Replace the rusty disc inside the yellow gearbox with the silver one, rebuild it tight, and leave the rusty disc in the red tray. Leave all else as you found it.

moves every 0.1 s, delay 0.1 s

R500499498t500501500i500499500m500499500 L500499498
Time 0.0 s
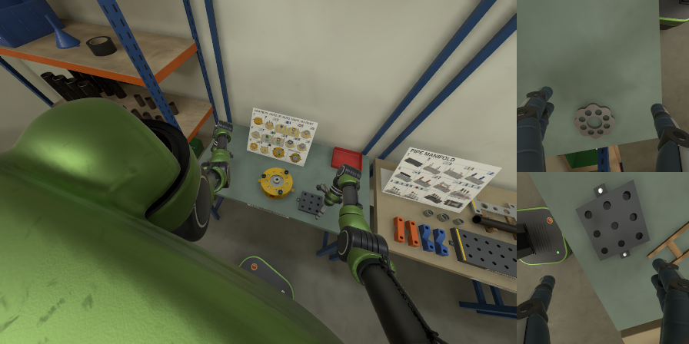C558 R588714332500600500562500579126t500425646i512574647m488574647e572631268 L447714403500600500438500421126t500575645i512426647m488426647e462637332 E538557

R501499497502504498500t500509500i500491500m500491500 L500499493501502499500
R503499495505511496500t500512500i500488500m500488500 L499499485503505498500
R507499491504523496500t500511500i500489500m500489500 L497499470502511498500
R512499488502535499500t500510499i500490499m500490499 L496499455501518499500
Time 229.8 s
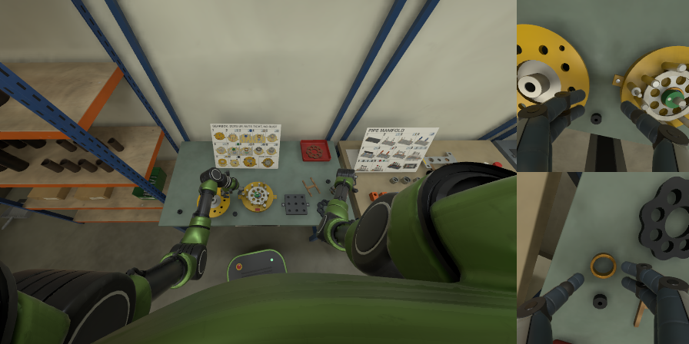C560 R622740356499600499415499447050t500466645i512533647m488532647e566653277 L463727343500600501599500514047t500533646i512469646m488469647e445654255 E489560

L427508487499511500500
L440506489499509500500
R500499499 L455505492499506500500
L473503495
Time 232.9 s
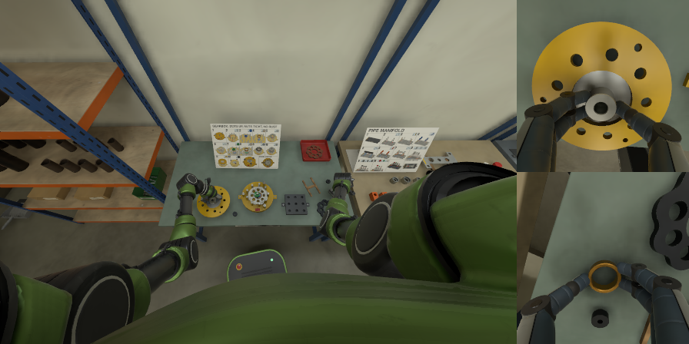C560 R622748356500600500415500447034t500475644i512526647m488526646e569651281 L436739338499600500600501500030t500523644i512475646m488476646e438653259 E489560

R499498499
R499491499
R498481499
R490468498500499500500
R479460497500498500500
R459461495500495500500
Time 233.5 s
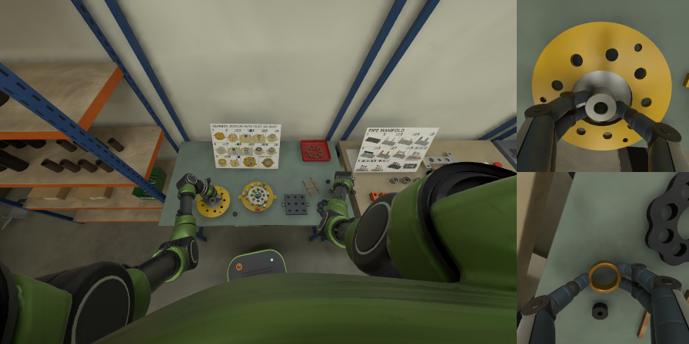C561 R621742356500600500415500447034t500475644i512526647m488526646e565653276 L436739338499600500600501500030t500523644i512475646m488476646e438653259 E489560

R442467495500493500500
R429478494500492500500
R423487494500491501500
R421493493500491501500
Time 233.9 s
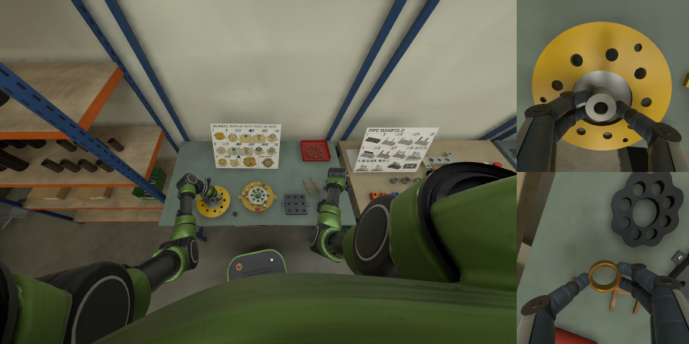C560 R603732355500600500419500441034t500475644i512526647m488526646e557656265 L436739338499600500600501500030t500523644i512475646m488476646e438653259 E489560

R420495493499491501500
R420496493499491501500
R420496493500491501500
R420497493500491501500
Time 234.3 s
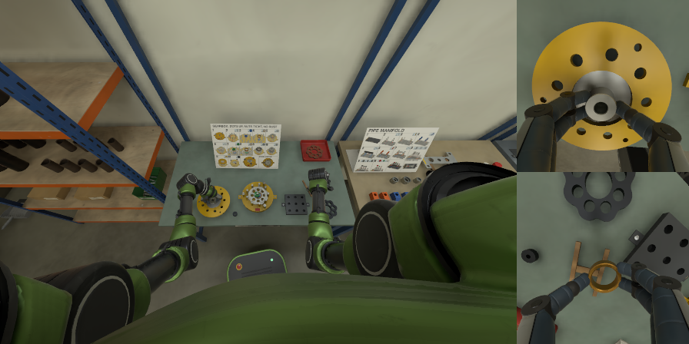C560 R577731353500600499426500433034t500475644i512526647m488526646e553657257 L436739338499600500600501500030t500523644i512475646m488476646e438653259 E489560

R420497493500491501500
R420497494499491501500
R420497493499491501500
R419497494499491502500
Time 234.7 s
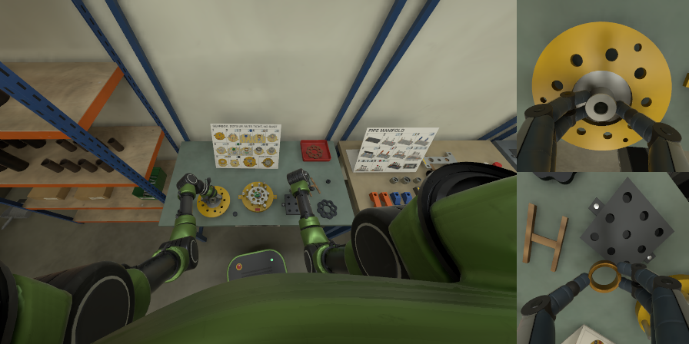C560 R552730352500600499433499426034t500475644i512526647m488526646e553657255 L436739338499600500600501500030t500523644i512475646m488476646e438653259 E489560

R419497494500491502500
R419496494500491502500
R420497493499491501500
R423497494499491501500
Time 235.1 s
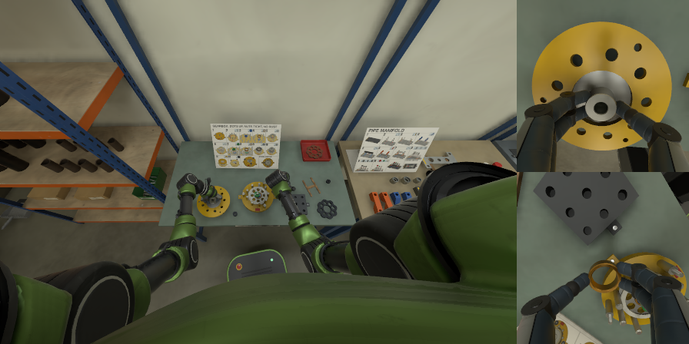C560 R526729350499600499441499420034t500475644i512526647m488526646e550656260 L436739338499600500600501500030t500523644i512475646m488476646e438653259 E489560

R428498494499491501500
R442501495500493501500
R458504496500495501500
R476505497
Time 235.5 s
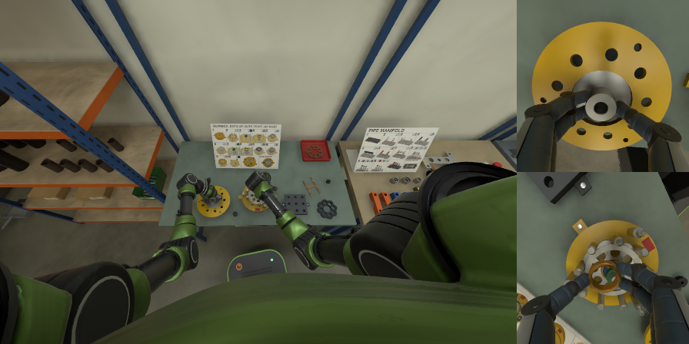C560 R506729349499600498448498415034t500475644i512526647m488526646e545656265 L436739338499600500600501501030t500523644i512475646m488476646e438653259 E489560

hold
hold
Rt500531486i500470487
hold
